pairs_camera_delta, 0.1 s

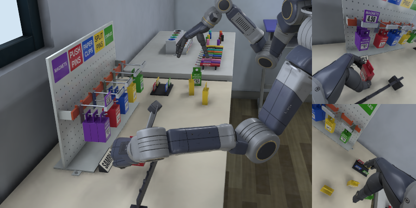R 152 -202 1459, 3 92 40, -97 -6 22, 96, tips 15 -12 123, 21 106 124, 4 106 125, -13 107 122, -28 104 102. L -58 142 999, 26 38 89, 94 10 -32, 40, tips 15 -18 124, 23 -73 126, 6 -72 125, -10 -41 61, -21 -39 55. Base. Camera 1388, -3 -92 -40

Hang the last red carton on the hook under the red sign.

R: thumb thumb_x=+0 thumb_y=+0 thumb_z=+0 | L: position x=-6 y=-12 z=+4 rotation rx=-0.3 ry=-8.1 rz=-3.6 grip=-15 thumb thumb_x=+0 thumb_y=-7 thumb_z=-1 index index_x=+0 index_y=+4 index_z=-1 middle middle_x=+0 middle_y=+4 middle_z=-1 ring ring_x=+0 ring_y=-1 ring_z=-2 little little_x=+1 little_y=+0 little_z=-2 | base forward=+0 left=+0 turn_left=+0.0
